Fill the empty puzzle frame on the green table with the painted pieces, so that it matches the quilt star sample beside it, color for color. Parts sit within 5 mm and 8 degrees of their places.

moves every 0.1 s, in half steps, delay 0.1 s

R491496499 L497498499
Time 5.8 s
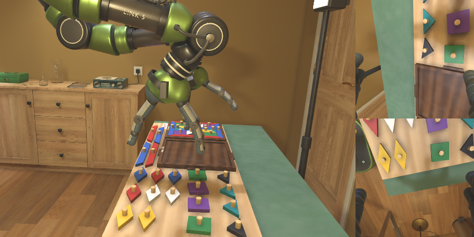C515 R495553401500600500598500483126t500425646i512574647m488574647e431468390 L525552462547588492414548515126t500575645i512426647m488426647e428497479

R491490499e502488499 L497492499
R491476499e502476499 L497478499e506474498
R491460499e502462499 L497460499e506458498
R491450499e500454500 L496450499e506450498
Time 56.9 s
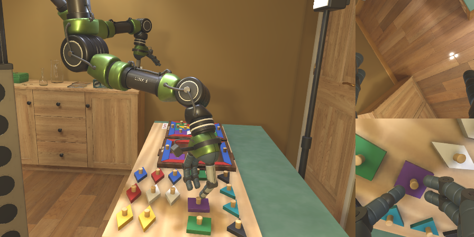C515 R516591423494599509450490586023t500479645i512519646m488519646e434512469 L463543665534588534438548438126t500575645i512426647m488426647e394488596

R498528501t500505500i500496500m500496500
R498516501t500505500i500496500m500496500
Rt500505500i500496500m500496500
Rt500505500i500496500m500496500
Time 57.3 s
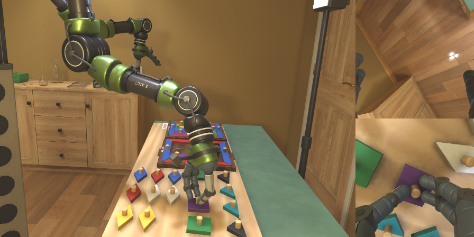C515 R516596423495600509450490586011t500486645i512514646m488514646e435512469 L463543665534588534438548438126t500575645i512426647m488426647e394488596

Rt500500501i500496500m500498500
Rt500499500i500495500m500501500
Ri500495500
Ri500495500
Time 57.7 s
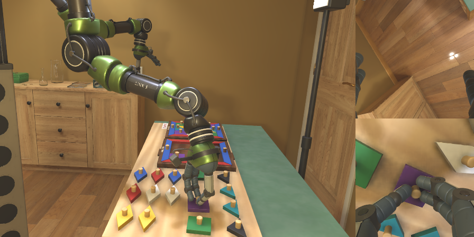C515 R516596423495600509450490586007t500487646i512510646m488513647e435512469 L463543665534588534438548438126t500575645i512426647m488426647e394488596

Rt500502499i500500499m500499500
Rt500506498i500499499m500496499
Ri500499499m500495499
hold
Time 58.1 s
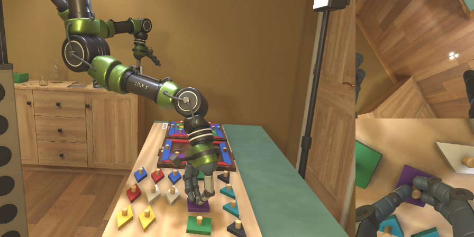C515 R516596423495600509450490586005t500488645i512507646m488514647e435512469 L463543665534588534438548438126t500575645i512426647m488426647e394488596

R497496499
R497488499m500495498
R497476499
R498462501
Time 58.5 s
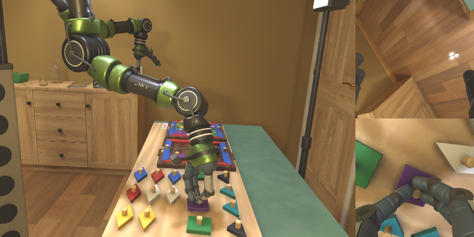C515 R516596423495600509450490586003t500490645i512505645m488514647e435512469 L463543665534588534438548438126t500575645i512426647m488426647e394488596

R499454503
R502452518
R506456540
R514470577
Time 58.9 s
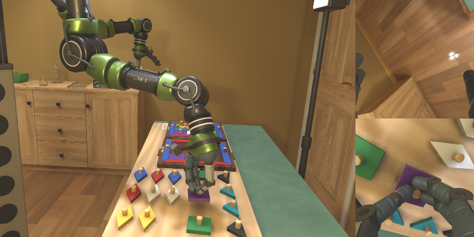C515 R516589424495600509450490586002t500490645i512505645m488513647e433512470 L463543665534588534438548438126t500575645i512426647m488426647e394488596

R520484611503502501500
R524494631
R525498639501504502500
R525498639
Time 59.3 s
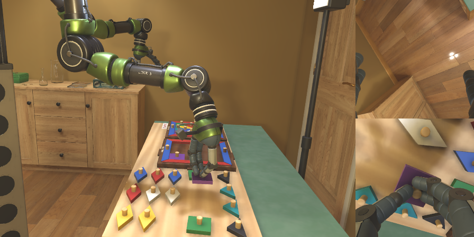C515 R520585441495599509451490587002t500490645i512505645m488513647e431513472 L463543665534588534438548438126t500575645i512426647m488426647e394488596

R525498639
R526498638502502499500
R526498638
R526498638502504499500
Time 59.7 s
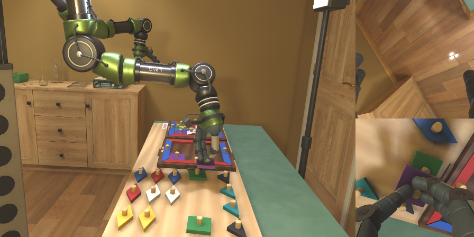C515 R525585466495600508452490587002t500490645i512505645m488513647e434512473 L463543665534588534438548438126t500575645i512426647m488426647e394488596

R525498639
R525498639502504499500
R525498641
R525498641
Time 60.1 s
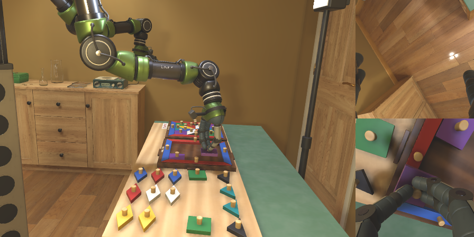C515 R530585491495600508454490588002t500490645i512505645m488513647e443511477 L463543665534588534438548438126t500575645i512426647m488426647e394488596

R524498637502502499500
R522502625
R519508607
R512514580503502501500
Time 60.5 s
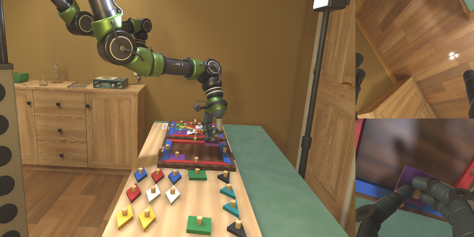C515 R535585516496600509455490589002t500490645i512505645m488513647e455507487 L463543665534588534438548438126t500575645i512426647m488426647e394488596

R508518554
R505520528
R501520510
R498514501
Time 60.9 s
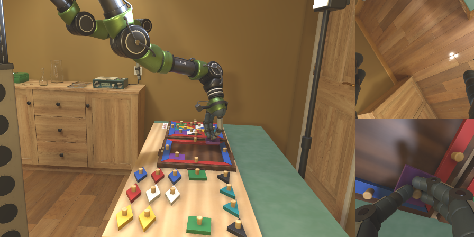C515 R537589528495599510456489589002t500490645i512505645m488513647e462503495 L463543665534588534438548438126t500575645i512426647m488426647e394488595

hold
hold
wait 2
R497502499501498497500
R497504497501496496500
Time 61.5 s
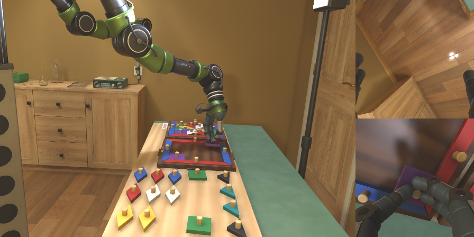C515 R537591528495599510456489589002t500490645i512505645m488513647e463503495 L463543665534588534438548438126t500575645i512426647m488426647e394488596

R497508497501496497500
R497508497
R499510498
R500512500
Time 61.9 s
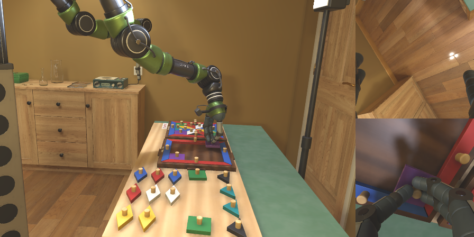C515 R537592528496599510454489588002t500490645i512505645m488513647e462503495 L463543665534588534438548438126t500575645i512426647m488426647e394488596

R502510499
R500510500
hold
Rm500494498
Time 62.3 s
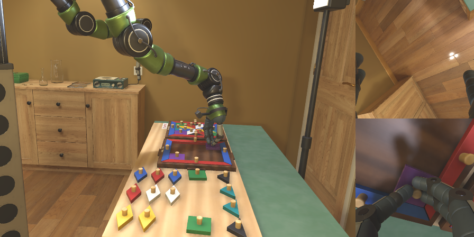C515 R538594528496599510454489588002t500490645i512505645m488513647e464502495 L463543665534588534438548438126t500575645i512426647m488426647e394488596

R497500499
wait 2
Rt500502500m500496499
R497498499500502500500t500501500m500498500
R497498499500504500500t500499500i500501500m500501500
R497496499t500498500i500503500m500502500
